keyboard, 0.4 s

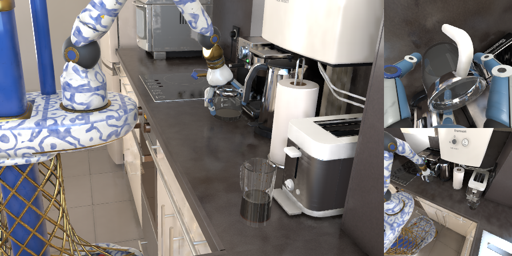R 132 438 1327, 29 93 22, 73 -37 57, 112, tips 0 -65 146, 55 31 147, -55 32 147. Camera 495, 1 38 93, 100 -2 0

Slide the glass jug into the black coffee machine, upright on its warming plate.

> a4 r14 i2 e15 l3
